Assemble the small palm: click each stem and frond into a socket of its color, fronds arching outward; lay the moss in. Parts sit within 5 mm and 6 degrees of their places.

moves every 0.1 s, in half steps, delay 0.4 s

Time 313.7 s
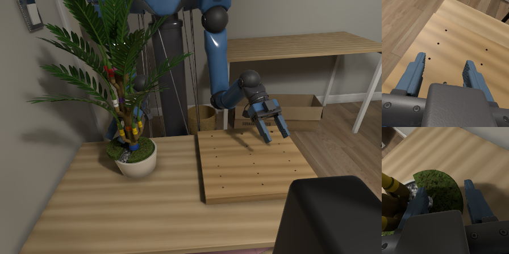C532 R427615411463556426417517554058e419631510 L565615402529558424406500465060e530629507

R497498497494480487500
R495500497494480487497
R493502498497480489496
R491500497497480489500
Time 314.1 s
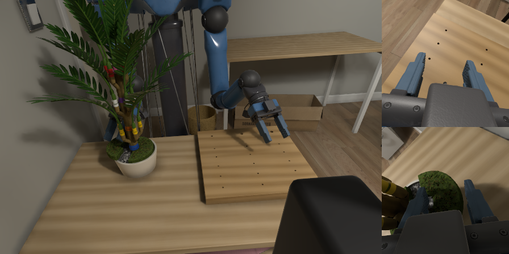C532 R426615411478554419414529543058e415631517 L565615402529558424406500465060e530629507

R491502497497480489500
R491504497497482489497
R491502497497482489500
R491502497497482489497
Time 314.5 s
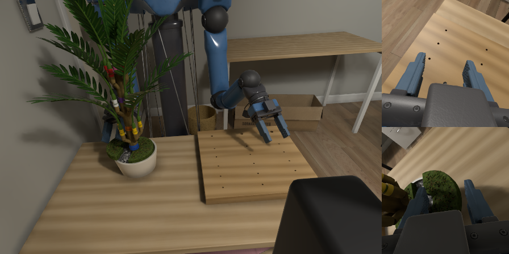C532 R425615410496552415412538528054e415630524 L565615402529558424406500465060e530629507

R493500498498488492500
R498500501501496498497
hold
R500500500500500500497
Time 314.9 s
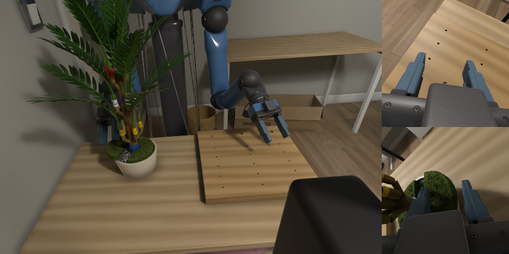C532 R423615409513549414413547514048e417630527 L565615402529558424406500465060e530629507

hold
R500500500500500500497
hold
R500500500500500500497
